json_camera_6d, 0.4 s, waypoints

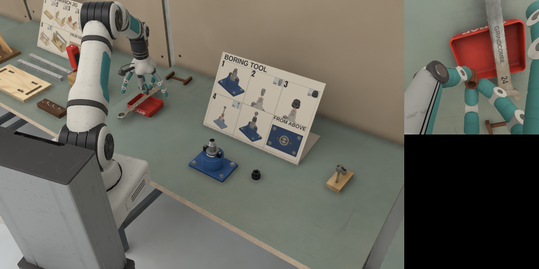R -228 -188 1677, 5 77 64, 21 -64 74, 12, tips 0 -14 146, 91 -30 145, 8 12 146, -8 11 146, -89 -29 145. Base. Camera 1864, -5 -76 -64
{"arm": {"position": [-0.228, -0.188, 1.677], "rotation": [-0.978, -0.098, 0.186, 0.205, -0.635, 0.745], "gripper": 0.012, "thumb": [0.000, -0.014, 0.146], "index": [0.091, -0.030, 0.145], "middle": [0.008, 0.012, 0.146], "ring": [-0.008, 0.011, 0.146], "little": [-0.089, -0.029, 0.145]}, "base": [0.000, 0.000, 0.000]}

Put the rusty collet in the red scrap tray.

{"arm": {"position": [-0.229, -0.176, 1.690], "rotation": [-0.977, -0.103, 0.185, 0.208, -0.639, 0.741], "gripper": 0.000, "thumb": [0.000, -0.007, 0.142], "index": [0.091, -0.029, 0.145], "middle": [0.005, 0.006, 0.143], "ring": [-0.005, 0.005, 0.143], "little": [-0.089, -0.029, 0.145]}, "base": [0.000, 0.000, 0.000]}
